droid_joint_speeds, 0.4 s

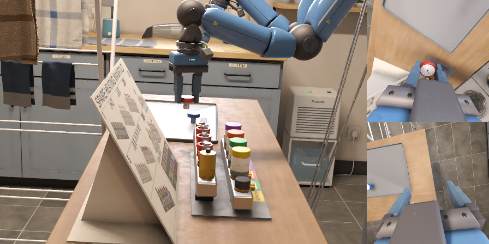R joints 17 12 119 6 -111 -13, 518 -323 1093, 34 0 -94, 0 -100 0, 94. L joints 10 25 83 0 -108 -80, 575 302 1001, 0 0 -100, -94 -34 0, 38. Torso joints 807. Base. Camera 577 1770 1338, 0 -96 -27, -100 -2 5

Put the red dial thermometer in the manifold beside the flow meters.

[0.00, 0.00, 0.00, 0.00, 0.00, 0.00, 0.00, 0.27, -0.12, 0.15, -0.01, -0.03, -0.97, 1.00, 0.000, 0.000, 0.000, 0.000]
